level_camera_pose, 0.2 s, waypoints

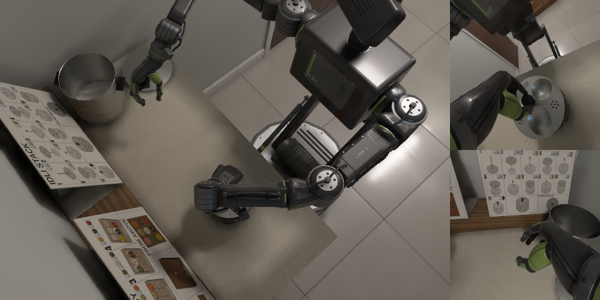R -210 1156 638, 16 84 -52, -97 2 -26, 35, tips 15 22 124, 23 72 126, 6 72 125, -10 40 66, -21 39 59. L 46 1187 350, -2 100 -2, -55 -2 -83, 15, tips 14 -26 124, 15 -66 126, 6 -45 62, -10 -43 56, -22 -42 51. Base. Camera 1349, 2 93 37, 100 -2 0
R447789410516584448403502474035t500500500i500500500m500500500r500500500l500500500 L511797338498600498445498417015t500500500i500500500m500500500r500500500l500500500 B500500500

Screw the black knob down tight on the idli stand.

R455787401524584451408503460045t500495500i500505500m500505500r500500499l500500499 L511796337498600498445497417018t500504500i500497500m500500501l501501500
